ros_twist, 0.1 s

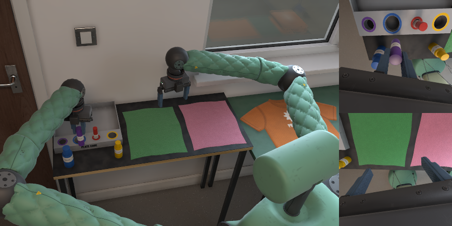R 746 -38 218, 0 0 -100, 0 -100 0, 110. L 812 352 139, -1 0 -100, -49 -87 1, 25. Base. Camera -204 567 1188, 62 -39 -68, -48 -88 7

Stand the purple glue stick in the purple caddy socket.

right_twist: {linear: {x: 0.000, y: 0.000, z: 0.000}, angular: {x: 0.00, y: 0.00, z: 0.00}}
right_gripper: {position: 0.110}
left_twist: {linear: {x: 0.167, y: 0.159, z: -0.009}, angular: {x: 0.00, y: 0.00, z: 0.00}}
left_gripper: {position: 0.015}
cmd_vel: {linear: {x: 0.000, y: 0.000}, angular: {z: 0.00}}
